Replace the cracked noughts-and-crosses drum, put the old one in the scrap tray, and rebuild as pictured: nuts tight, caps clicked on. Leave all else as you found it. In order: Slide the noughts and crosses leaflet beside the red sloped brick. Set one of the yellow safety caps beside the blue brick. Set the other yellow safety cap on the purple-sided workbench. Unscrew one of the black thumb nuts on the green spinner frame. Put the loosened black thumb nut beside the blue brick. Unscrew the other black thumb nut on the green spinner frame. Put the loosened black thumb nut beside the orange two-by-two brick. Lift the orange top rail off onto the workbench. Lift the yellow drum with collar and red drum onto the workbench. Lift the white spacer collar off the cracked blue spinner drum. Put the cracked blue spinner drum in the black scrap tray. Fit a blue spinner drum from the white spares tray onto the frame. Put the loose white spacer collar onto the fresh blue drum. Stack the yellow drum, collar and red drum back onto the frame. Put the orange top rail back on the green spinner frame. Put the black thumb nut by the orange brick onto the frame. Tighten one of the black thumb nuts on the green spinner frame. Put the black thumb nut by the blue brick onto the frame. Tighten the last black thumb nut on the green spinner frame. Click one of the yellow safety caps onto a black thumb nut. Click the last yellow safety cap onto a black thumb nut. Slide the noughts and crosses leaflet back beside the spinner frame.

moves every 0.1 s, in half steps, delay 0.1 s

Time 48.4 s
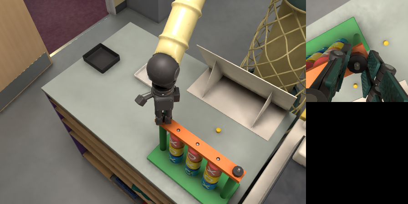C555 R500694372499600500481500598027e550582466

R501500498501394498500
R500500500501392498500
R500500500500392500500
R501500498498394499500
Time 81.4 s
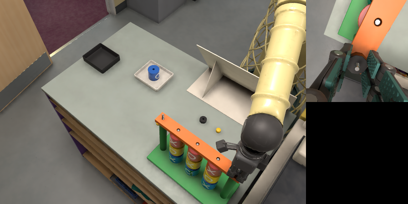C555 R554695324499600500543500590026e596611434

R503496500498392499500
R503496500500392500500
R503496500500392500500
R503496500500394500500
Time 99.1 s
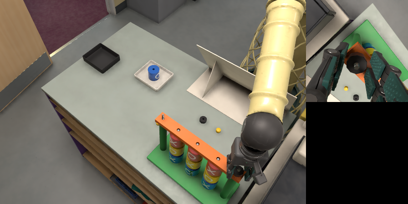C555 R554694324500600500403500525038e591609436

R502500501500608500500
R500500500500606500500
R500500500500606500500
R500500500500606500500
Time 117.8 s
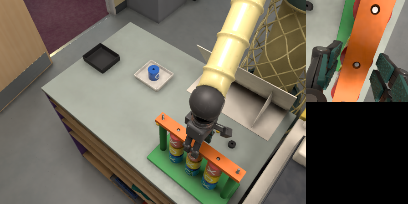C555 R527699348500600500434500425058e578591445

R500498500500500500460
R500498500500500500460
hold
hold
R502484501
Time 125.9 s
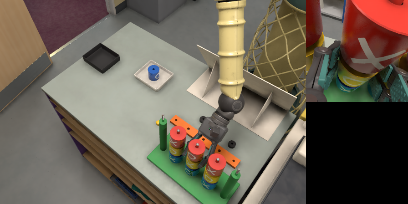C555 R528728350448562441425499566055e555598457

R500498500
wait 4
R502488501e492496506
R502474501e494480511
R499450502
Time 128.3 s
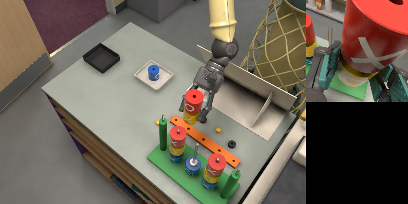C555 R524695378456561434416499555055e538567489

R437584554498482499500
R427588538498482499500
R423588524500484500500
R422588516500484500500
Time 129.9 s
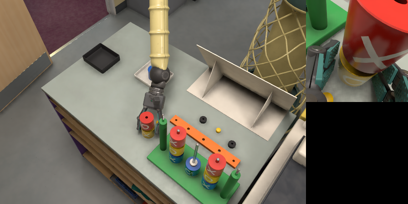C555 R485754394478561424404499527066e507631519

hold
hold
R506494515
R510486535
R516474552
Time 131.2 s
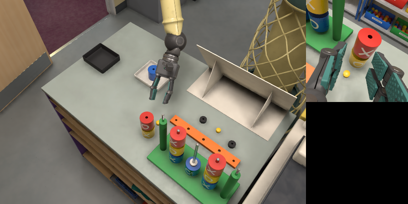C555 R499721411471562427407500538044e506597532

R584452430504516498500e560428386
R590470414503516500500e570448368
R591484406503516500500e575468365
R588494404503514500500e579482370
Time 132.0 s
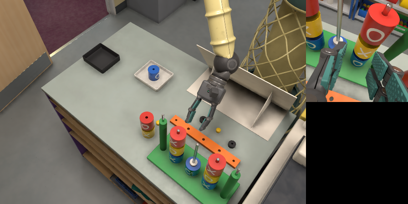C555 R532713374456565438418499557044e535580483

R519544414501514498500
R496544439501512498500
R485534464
R486518483500502500500
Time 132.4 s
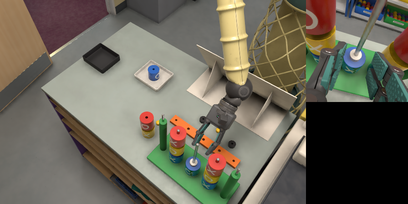C555 R535722357451567444424499565044e549589464

hold
R499500502
hold
hold
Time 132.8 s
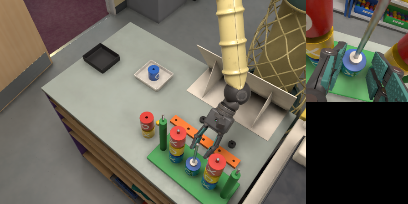C555 R534724356451567444424499565044e549592462

hold
hold
R499498502
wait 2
R500500500
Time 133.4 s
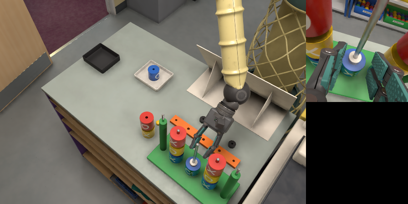C555 R534724356451567444424499565044e549592463

hold
R497504497
R492512488
R485522480500502500500
R479528472
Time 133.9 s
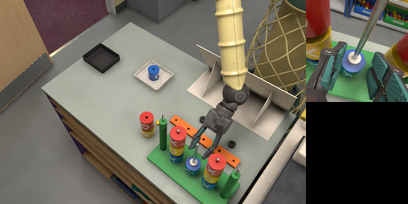C555 R533725355451567444424499565044e549594462

R476528470e500538490
R479524475
R484516482
R492508491
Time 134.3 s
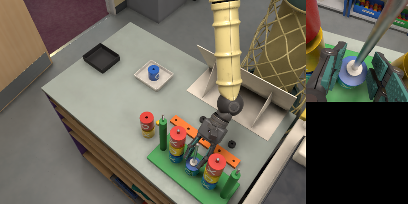C555 R528731349451567444425499566044e550601459

hold
hold
R502498501500500500460
R500498500500500500460
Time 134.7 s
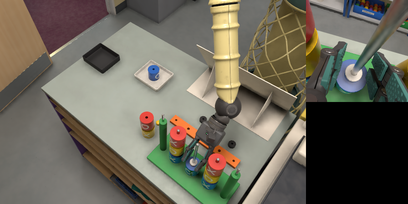C555 R527732348451567444425499566044e551603458

R500500500500500500460
R500500500500500500470
hold
hold
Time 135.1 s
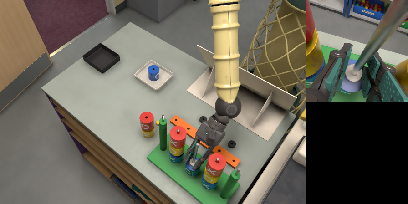C555 R526732348451567444425499566026e551603458

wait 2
R503484500
R503462500
R502434501
R502416501
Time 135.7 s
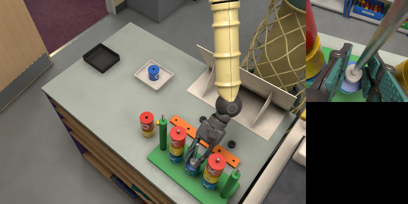C555 R527728348451567444425499566026e551600459

R502406501e506426521
R500406500
R500406500
R502406501
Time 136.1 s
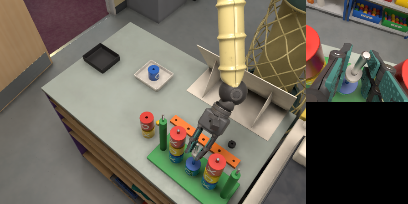C555 R527710348451567444425500566026e552585463

R502412501
R498422506e505446525
R487434528
R471446551
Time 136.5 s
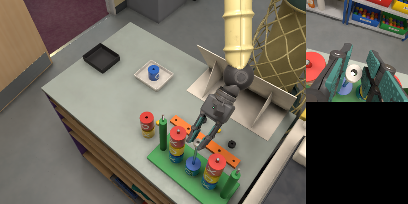C555 R527691348451567444425499566026e555571468

R457458576
R449468593
R441480602e440468591
R437494604e435482594
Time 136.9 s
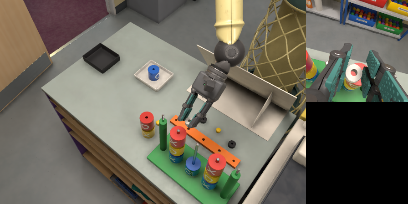C555 R519681364451567444425500566026e548560482

R431514602e432502589
R429536592e432522579
R428558581e430542569
R430572569
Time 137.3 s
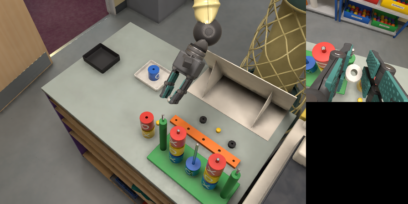C555 R505684386451567444425500566026e534560502

R430584556
R434592549
R437596544e445586535
R438598540e448594535
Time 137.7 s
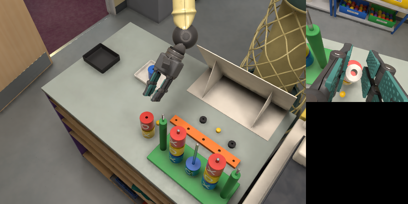C555 R490701399451567444425500566026e521574511

R440600538
R441598537
R443596534
R448594532
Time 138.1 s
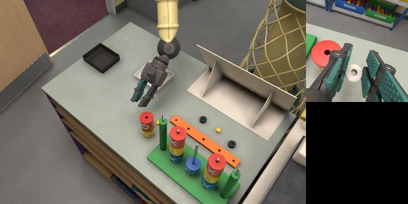C555 R477723408451567445425500566026e512593517

R456592528e477588522
R462588523
R474574515
R489558507
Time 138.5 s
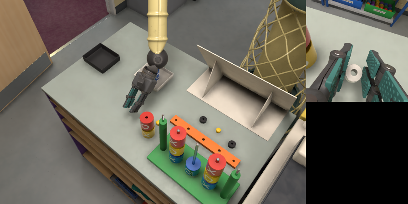C555 R466744414451567445425500566026e507612520

R500540500
R504522498500498500514
R503508500
hold
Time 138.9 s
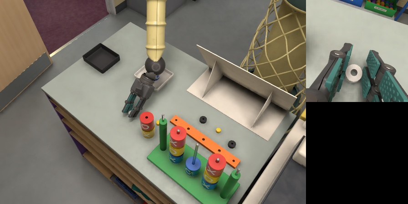C555 R465753415451567444424500565031e507620520

hold
hold
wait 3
R503498497
hold
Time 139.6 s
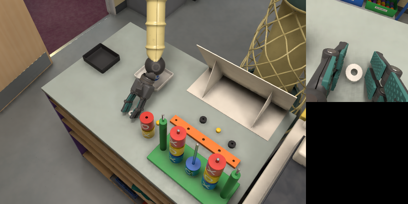C555 R465754415451567444424500565040e507620520

hold
hold
R506486508
R514470517500500500523
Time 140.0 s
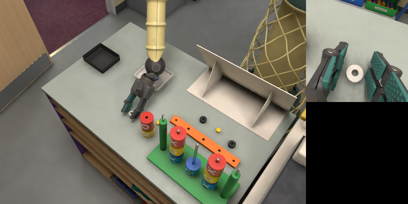C555 R465754415451567444424500565040e507620520

R522444526e491454539
R530424533
R530420530499500502500
R530430520
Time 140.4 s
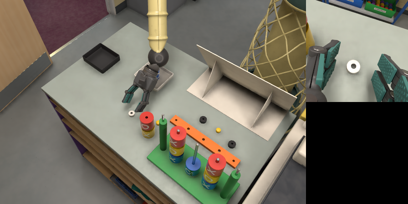C555 R470743420451567444424500565063e505611527

R541444498
R557454475499500502500e511464483
R578466450e516476459
R591476435499502502500e522482435
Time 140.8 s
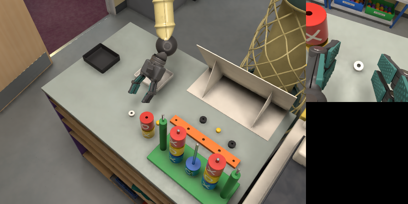C555 R479730420451566443424500565063e506600530

R595484426e528490419
R594494425499500502500
R592498423
R591498422499500502500
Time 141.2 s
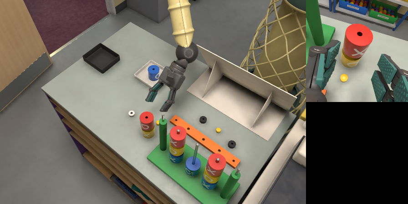C555 R498727405450565443425500566063e511598514

R591498422499500502500e540506417
R591500422499500502500e541510422
R589504423499500502500e548514417
R586504418e552514418
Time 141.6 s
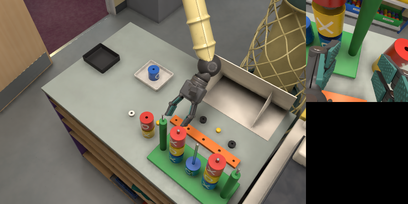C555 R517727388449564442425499566063e520599495

R582514417499500502500
R573524415496500502500
R554538423
R529544433
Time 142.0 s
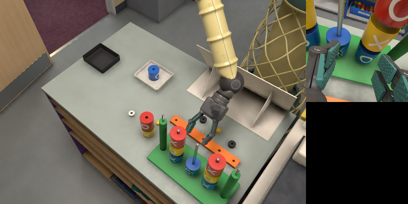C555 R534730369448562442425499566063e532604476

R509540455499498502500
R496530476
R491514492
R496504499
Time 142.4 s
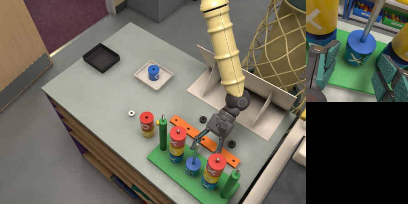C555 R537738358448562441425499566063e539613467

hold
hold
hold
hold
R499500502
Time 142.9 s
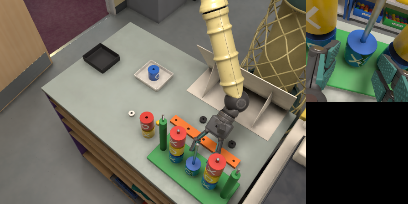C555 R536739358448562441424499565063e539614467

R499500502
R499500502e493506505
hold
hold
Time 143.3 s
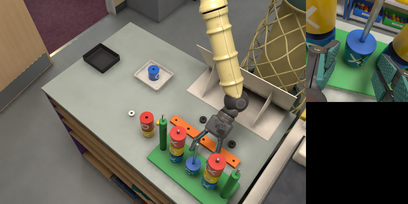C555 R536739358448562441424499565063e539614467

hold
R495510491
R487522481
R478526474
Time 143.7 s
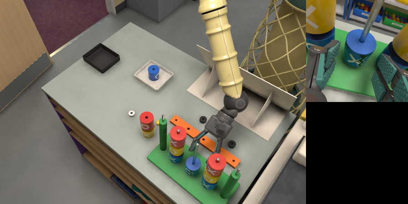C555 R536740358448561441424499565063e539615467

R474522468
R474514468
R479510475
R487504487
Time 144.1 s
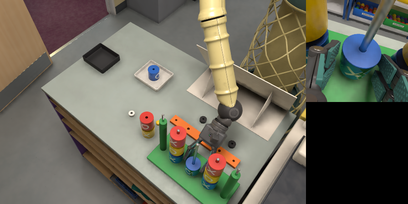C555 R530745351448562441424499566063e541621464

hold
hold
R501498498500500500460
R501500498500500500460
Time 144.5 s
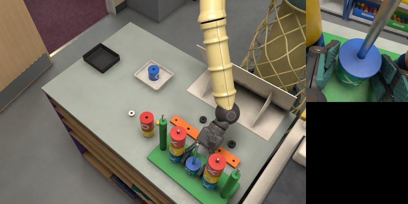C555 R528745350448562441424499565063e542622464

R500500500500500500460
R502500501500500500490
R502500501500500500490
R502500501500500500490
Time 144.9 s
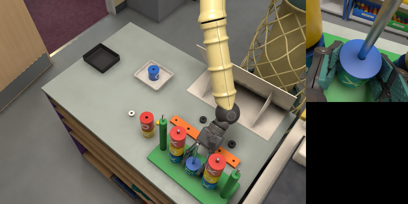C555 R528745349448561441424499565055e542622463

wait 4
R502484501
R502464501e491472511
R502434501e490452512
R502416501e490438515
R502404501
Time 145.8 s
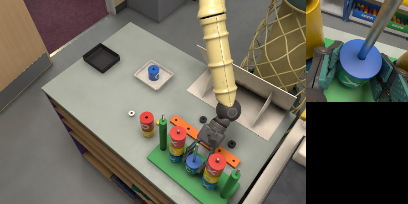C555 R528738349448562441424499565055e541616465

R502404501
R502404501
R502406501e499430520
R502404501e499432523
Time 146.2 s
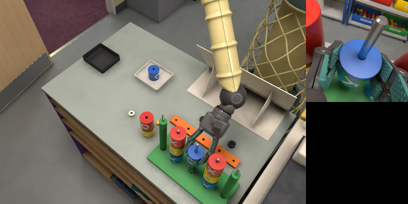C555 R528718350448562441424500565055e540600469

R502404501e502434523
R502406501e504434524
R500412503e505440522
R497432513500504500500e502452523
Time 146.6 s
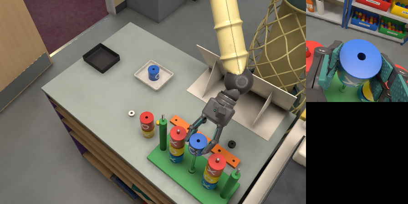C555 R528698350448562441424500565055e540585474

R491454529500508500500
R478478557500516500500
R465498586501522498500
R459514603501526498500
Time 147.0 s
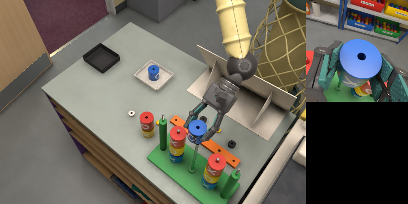C555 R526687357445562444429500570055e539577480

R455524611504530498500e466496544
R451532610504532498500
R445534607501532498500
R440534606501532498500
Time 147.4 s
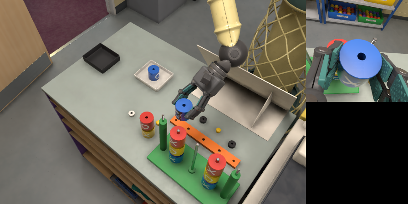C555 R517692380436563457445500583055e532575490

R436534605503532497500e465514546
R431534602503530497500e463518547
R427536601501530498500e466520544
R425532596501532498500e467518546
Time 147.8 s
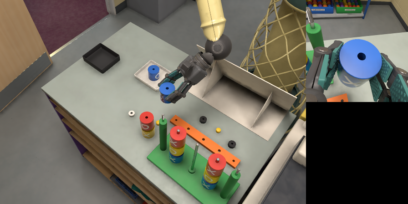C555 R504699403429565473465500594055e524577501

R425532594501532498500e469522544
R421532593501530498500e470522545
R419532591501530498500e470522548
R421532593501530498500e472524547
